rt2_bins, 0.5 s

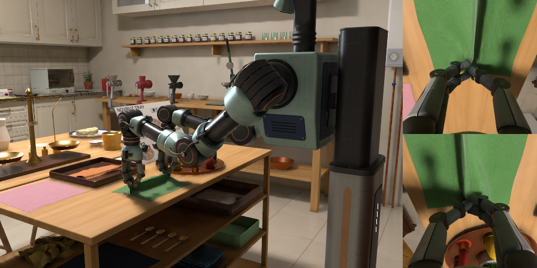R 629 -98 800, 1 4 -100, 100 -1 1, 0, tips 0 -5 145, 12 5 146, -12 4 143. L 630 99 801, 2 -4 -100, -100 0 -2, 0, tips 0 7 146, 12 -7 147, -12 -6 147. Base. Camera -320 1090 1226, 54 -82 -18, -83 -55 0

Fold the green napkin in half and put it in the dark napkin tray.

0 144 128 170 133 98 129 255 128 128 128 128 128 128 128 128 128 144 128 170 122 102 127 255 128 128 128 128 128 128 128 128 128 128 128 128
